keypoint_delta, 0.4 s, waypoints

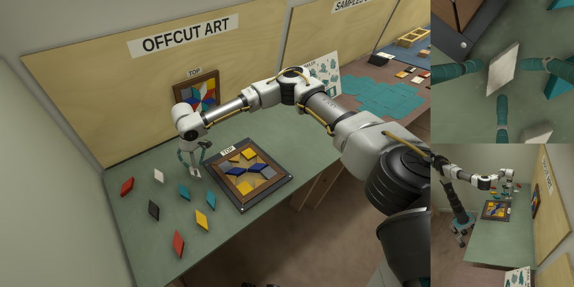R -127 725 539, 1 100 0, -73 0 -69, 52, tips 0 -33 200, 28 16 200, -28 16 199. Base. Camera 788, -4 73 68, 100 5 0

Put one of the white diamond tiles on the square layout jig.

R493524500501501505494501498t500501500i499499500m501500500 B500500500
